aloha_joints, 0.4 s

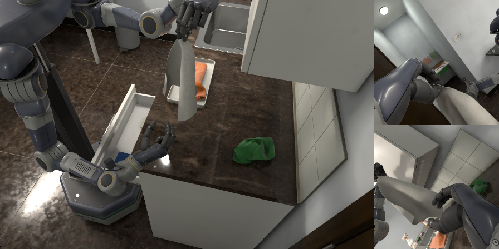R joints 66 16 -49 91 117 -68 7, 477 -162 1094, -4 97 26, 99 0 16, 30, tips 15 24 125, 24 70 125, 6 70 126, -10 40 67, -21 39 59. L joints -11 101 18 28 65 -115 -57, 520 -41 1353, -19 -55 -82, 27 77 -58, 0, tips 14 -44 122, 23 -54 124, 6 -54 124, -10 -43 56, -22 -42 51. Torso joints 604. Base. Camera 658 -655 1761, -11 61 -79, 97 23 3
[-0.185, 1.758, 0.309, 0.489, 1.127, -2.016, -0.987, 0.00, 0.014, -0.044, 0.122, 0.023, -0.054, 0.124, 0.006, -0.054, 0.124, -0.010, -0.043, 0.056, -0.022, -0.042, 0.051, 1.158, 0.274, -0.848, 1.585, 2.039, -1.192, 0.114, 0.32, 0.015, 0.024, 0.125, 0.024, 0.070, 0.125, 0.006, 0.070, 0.126, -0.010, 0.040, 0.067, -0.021, 0.039, 0.059, 0.604, 0.000, 0.000, 0.000]

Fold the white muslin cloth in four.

[-0.185, 1.759, 0.310, 0.487, 1.126, -2.015, -0.987, 0.00, 0.017, -0.052, 0.118, 0.022, -0.049, 0.122, 0.005, -0.049, 0.121, -0.010, -0.043, 0.056, -0.021, -0.041, 0.052, 1.158, 0.273, -0.848, 1.586, 2.038, -1.192, 0.114, 0.31, 0.015, 0.024, 0.125, 0.024, 0.069, 0.125, 0.006, 0.070, 0.126, -0.010, 0.040, 0.066, -0.021, 0.039, 0.060, 0.604, 0.000, 0.000, 0.000]
